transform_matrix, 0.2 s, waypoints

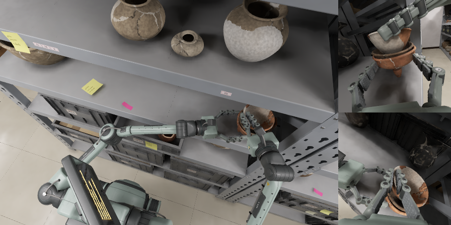R 533 -472 1334, 86 37 -36, 45 -88 17, 7. L 541 -476 1256, 39 -92 -3, -92 -39 0, 99. Camera 90 -302 2023, 47 14 -87, 30 -95 1
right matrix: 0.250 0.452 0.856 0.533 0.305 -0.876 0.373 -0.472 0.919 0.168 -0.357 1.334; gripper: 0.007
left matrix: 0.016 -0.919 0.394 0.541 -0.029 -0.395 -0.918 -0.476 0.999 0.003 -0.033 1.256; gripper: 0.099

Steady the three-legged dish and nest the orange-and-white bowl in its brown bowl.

right matrix: 0.306 0.461 0.833 0.537 0.314 -0.875 0.369 -0.475 0.899 0.149 -0.412 1.326; gripper: 0.000
left matrix: 0.014 -0.919 0.394 0.541 -0.029 -0.394 -0.919 -0.476 0.999 0.002 -0.032 1.256
